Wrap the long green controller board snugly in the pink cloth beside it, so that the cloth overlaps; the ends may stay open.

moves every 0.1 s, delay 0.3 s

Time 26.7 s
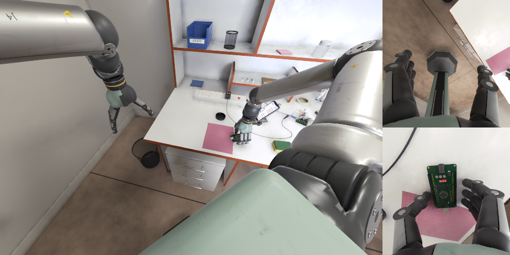C548 R574661367500600500517500402061t500460645i523538647m500538647r477538647e603533323 L441591337500600499585500553126t500576645i523426647m500426647r477426647e420506264

Rt500505500i500495500m500495500r500495500
Rt500505500i500495500m500495500r500495500
Rt500506500i500495500m500495500r500495500
Rt500501500i500495500m500495500r500499500
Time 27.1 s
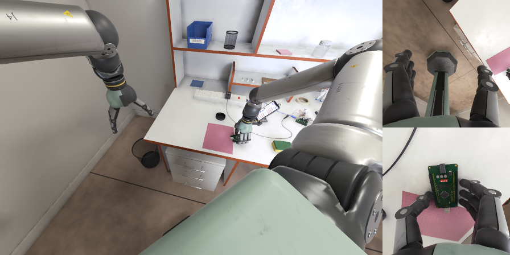C548 R574661367500600500517500402051t500464645i523533647m500533647r477533647e603533323 L441591337500600499585500553126t500576645i523426647m500426647r477426647e420506264

Rt500503499i500499500m500499500r500498500
Rt500508498i500497499m500497499r500496499
Rt500513497i500495499m500496499r500494499
R500497499m500495499
R500489499500499500500i500494499m500494499r500494499
R500479498500498500500r500493499
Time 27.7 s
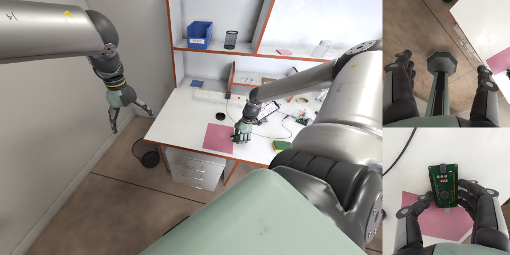C548 R574661367500600500517500402047t500466645i523531647m500531647r477531647e603533323 L441591337500600499585500553126t500576645i523426647m500426647r477426647e420506264

R500470498500496500500
R499465496500493500500
R496469487500492500500
R494478479500492500500
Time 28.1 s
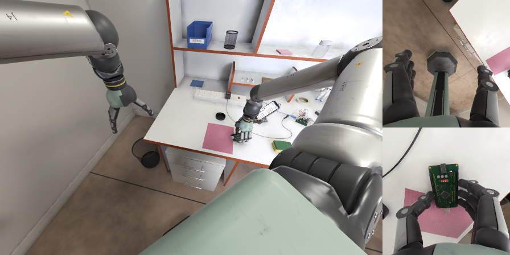C548 R574653367500600500521500402046t500467645i523531647m500531647r477531647e604528320 L441591337500600499585500553126t500576645i523426647m500426647r477426647e420506264

R494493479500494500500
R495503484500496500500
R497504491
hold
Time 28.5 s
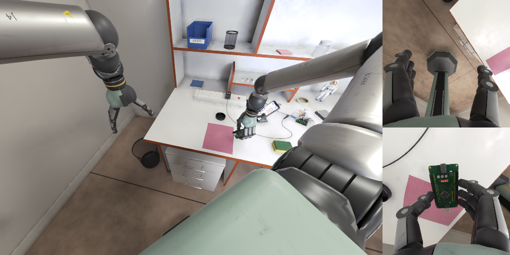C548 R572644361499600501531501405046t500467645i523531647m500531647r477531647e606521315 L441591337500600500585500553126t500576645i523426647m500426647r477426647e420506265

hold
hold
B501501502
B509505512
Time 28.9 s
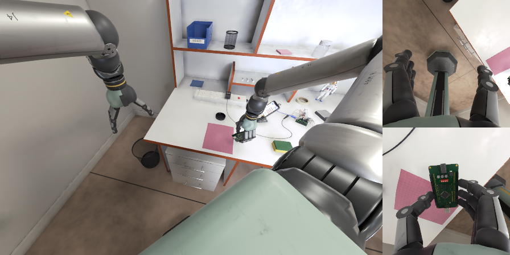C548 R571646359499600500533500406046t500467645i523531647m500531647r477531647e606521315 L441591337500600499585500553126t500576645i523426647m500426647r477426647e420506264

B521511526
B529516535
B527516534
B517510522
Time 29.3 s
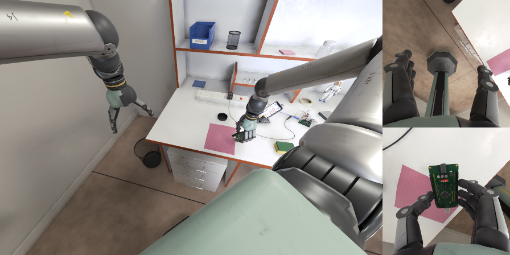C548 R570646359499600501533501406046t500467645i523531647m500531647r477531647e603521317 L440591337499600500585501553126t500576645i523426647m500426647r477426647e417506266

hold
hold
hold
hold
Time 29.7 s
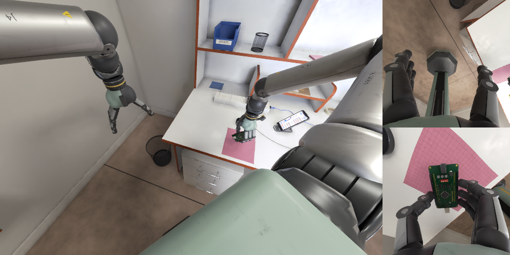C548 R573645358500600500533500406046t500467645i523531647m500531647r477531647e608521314 L443591336501600499585500553126t500576645i523426647m500426647r477426647e422506263

hold
hold
hold
hold
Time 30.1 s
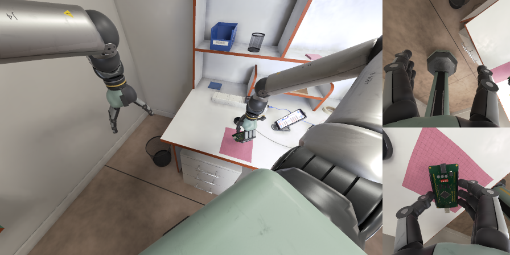C548 R571646359499600500533500406046t500467645i523531647m500531647r477531647e605521315 L441591337500600499585501553126t500576645i523426647m500426647r477426647e419506264

hold
R500501498
R499511498500501500500
R500521497500502499500
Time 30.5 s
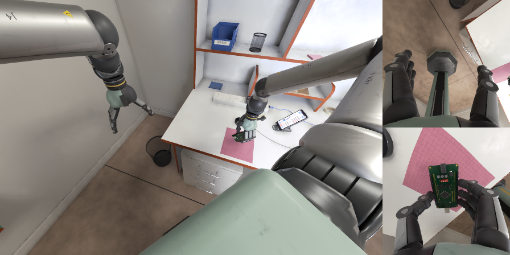C548 R571645359499600500533500406046t500467645i523531647m500531647r477531647e606521315 L442591337500600500585500553126t500576645i523426647m500426647r477426647e419506264

R501524497
R501521498
R500512498
hold
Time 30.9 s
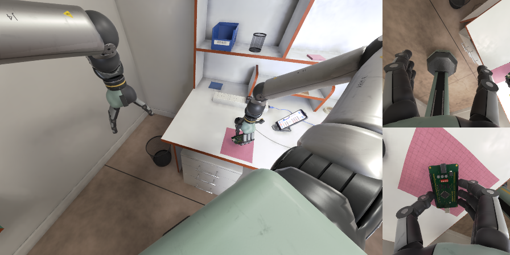C548 R572653358500600500531500405046t500467645i523531647m500531647r477531647e606527318 L441591337500600499585500553126t500576645i523426647m500426647r477426647e420506264

hold
hold
hold
hold
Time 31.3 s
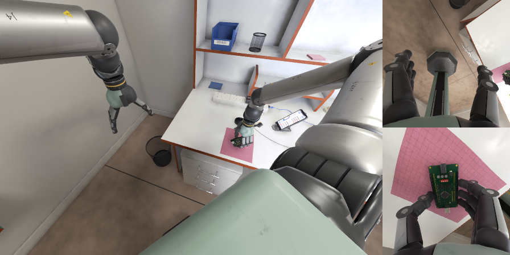C548 R572657358500600500531500405046t500467645i523531647m500531647r477531647e606530319 L441591337500600500585500553126t500576645i523426647m500426647r477426647e420506264

R500500499
R499502499
R498503499
R498504499
R498504499
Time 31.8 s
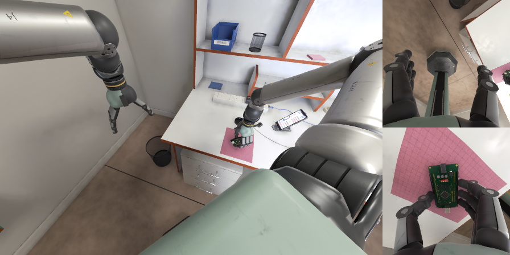C548 R571657358500600500531500405046t500467645i523531647m500531647r477531647e606531319 L441591337500600499585500553126t500576645i523426647m500426647r477426647e420506264

R498504499
R498504499
R499504499
R500504499
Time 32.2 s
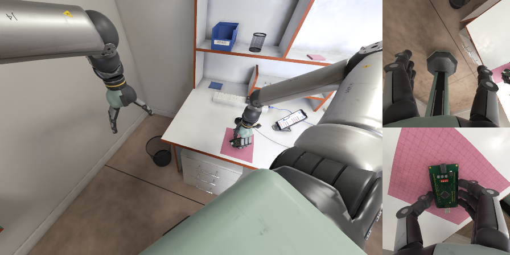C548 R571660358500600500531500405046t500467645i523531647m500531647r477531647e606533320 L441591337500600499585500553126t500576645i523426647m500426647r477426647e420506264

R500499499
hold
R500499499
hold
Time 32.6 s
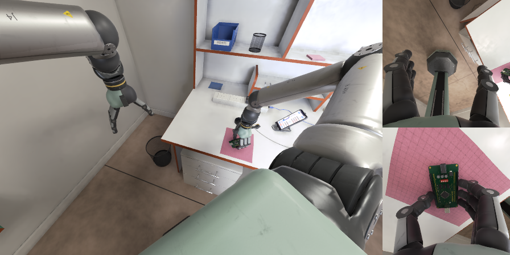C548 R570660359500600500531500405046t500467645i523531647m500531647r477531647e606534321 L441591337500600500585500553126t500576645i523426647m500426647r477426647e420506265

hold
hold
R499499499r500494499
R499498499500499500500t500506498i500498499m500498499r500498499
Rt500499500i500503500m500503500r500503500
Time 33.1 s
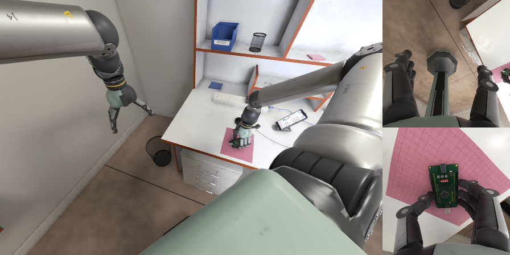C548 R570660358500600500531500405046t500467645i523531647m500531647r477531647e606533321 L441591337500600499585500553126t500576645i523426647m500426647r477426647e420506264

Rt500495500i500506500m500506500r500506500
hold
Rt500496500i500504500r500504500
Ri500502500r500502500
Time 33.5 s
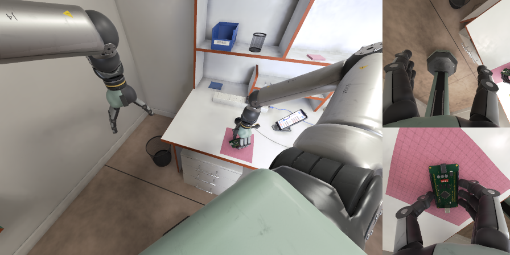C548 R570660358500600500532500405050t500465645i523533647m500533647r477533647e606533321 L441591337500600499585500553126t500576645i523426647m500426647r477426647e420506264

Rt500499500
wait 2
R500496499
R500489498
R500485499
R499485502
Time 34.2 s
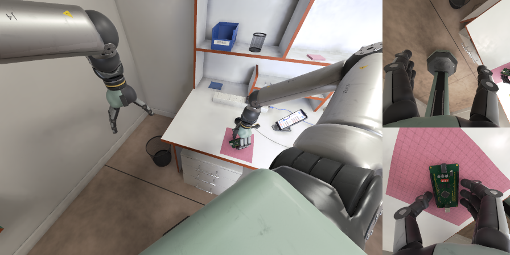C548 R570660358500600500532500405057t500462645i523537647m500536647r477537647e606533321 L441591337500600499585500553126t500576645i523426647m500426647r477426647e420506264

R498488503
R499494502
hold
hold
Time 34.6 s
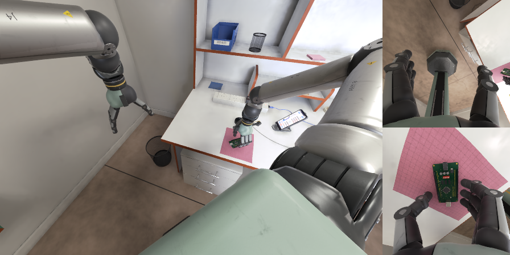C548 R570654360500600500532500405057t500462645i523537647m500536647r477537647e606529319 L441591337500600500585500553126t500576645i523426647m500426647r477426647e420506264

hold
R497498508t500503500i500497500m500497500r500497500
R494498518t500506500i500494500m500494500r500494500
R492499523t500510500i500490500m500490500r500490500
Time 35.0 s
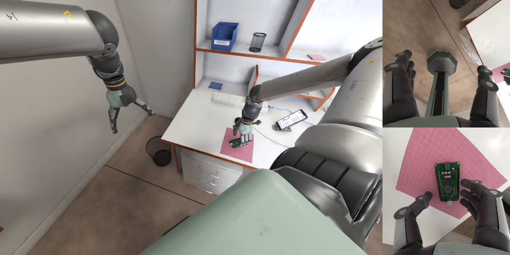C548 R570654360500600500532500405057t500462645i523537647m500536647r477537647e605529319 L441591337500600499585500553126t500576645i523426647m500426647r477426647e420506264

R491499524t500501500i500499500m500499500r500499500
R491498524t500505499i500497499m500497499r500497499
R491499524501500501500t500502500i500498500m500498500r500498500
R492501522t500505500i500495500m500495500r500495500
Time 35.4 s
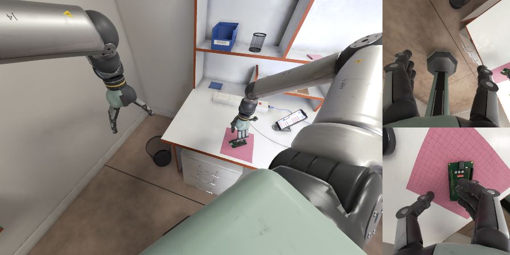C548 R567654369500600499532499405044t500468645i523530647m500530647r477530647e599530325 L441591337500600499585500553126t500576645i523426647m500426647r477426647e420506264

R494505519t500504500r500495500
R496509512i500499500m500499500r500499500
R498513503t500507498i500497499m500497499r500497499
R499511499t500500501i500499500m500500501r500499500
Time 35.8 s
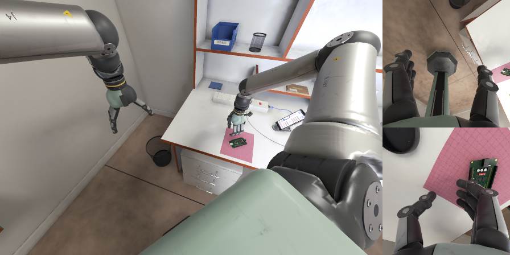C548 R563656380500600500532500405038t500471645i523527647m500527646r477527647e591531331 L442591337500600500585500553126t500576645i523426647m500426647r477426647e420506264

R500508498t500503500i500498500m500498500r500498500
Rt500499501i500500501m500500501r500500501
hold
Rt500499500
